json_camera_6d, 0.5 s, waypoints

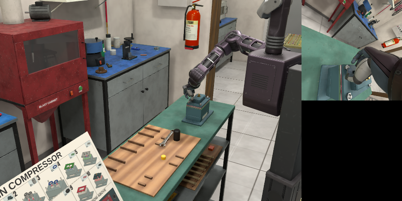R 216 -3 1661, 16 88 45, -40 -35 85, 8, tips 15 25 91, 15 54 91, 5 37 63, -8 34 56, -18 33 50. Base. Camera 775, 0 -92 -39
{"arm": {"position": [0.216, -0.003, 1.661], "rotation": [-0.903, 0.316, -0.291, -0.397, -0.355, 0.847], "gripper": 0.008, "thumb": [0.015, 0.025, 0.091], "index": [0.015, 0.054, 0.091], "middle": [0.005, 0.037, 0.063], "ring": [-0.008, 0.034, 0.056], "little": [-0.018, 0.033, 0.050]}, "base": [0.000, 0.000, 0.000]}

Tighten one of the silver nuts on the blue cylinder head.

{"arm": {"position": [0.226, -0.031, 1.668], "rotation": [-0.762, 0.381, -0.523, -0.635, -0.286, 0.717], "gripper": 0.012, "thumb": [0.014, 0.022, 0.091], "index": [0.014, 0.056, 0.091], "middle": [0.005, 0.037, 0.063], "ring": [-0.008, 0.033, 0.055], "little": [-0.017, 0.033, 0.050]}, "base": [0.000, 0.000, 0.000]}
